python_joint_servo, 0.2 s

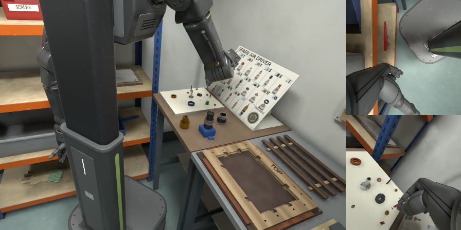R joints 28 21 -21 65 61 -68 -62, 545 -183 881, -3 2 -100, 45 89 0, 0, tips 12 32 104, 14 43 105, 6 36 58, -8 34 52, -17 33 46. L joints -25 9 -8 33 9 -25 10, -111 273 585, -81 -5 -58, -56 -18 81, 81, tips 13 10 103, 18 -89 104, 3 -90 105, -11 -90 102, -24 -88 86. Torso joints 886. Base. Camera -521 -512 1375, 75 37 -55, 49 -87 9
right.servo_j([0.481, 0.361, -0.364, 1.133, 1.056, -1.180, -1.076])
right.gripper.move(0.000)
right.move_thumb(0.012, 0.032, 0.104)
right.move_index(0.014, 0.043, 0.105)
right.move_middle(0.006, 0.036, 0.058)
right.move_ring(-0.008, 0.034, 0.052)
right.move_little(-0.017, 0.033, 0.046)
left.servo_j([-0.440, 0.156, -0.132, 0.569, 0.165, -0.440, 0.180])
left.gripper.move(0.081)
left.move_thumb(0.013, 0.010, 0.103)
left.move_index(0.018, -0.089, 0.104)
left.move_middle(0.003, -0.090, 0.105)
left.move_ring(-0.011, -0.090, 0.102)
left.move_little(-0.024, -0.088, 0.086)
torso.move(0.886)
base.move(0.000, 0.000, 0.000)

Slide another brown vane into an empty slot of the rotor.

right.servo_j([0.507, 0.450, -0.425, 1.192, 1.212, -1.340, -1.176])
right.move_thumb(0.013, 0.039, 0.102)
right.move_index(0.015, 0.036, 0.103)
right.move_middle(0.006, 0.036, 0.055)
right.move_ring(-0.008, 0.034, 0.051)
right.move_little(-0.017, 0.033, 0.045)
left.servo_j([-0.441, 0.156, -0.132, 0.572, 0.164, -0.441, 0.181])
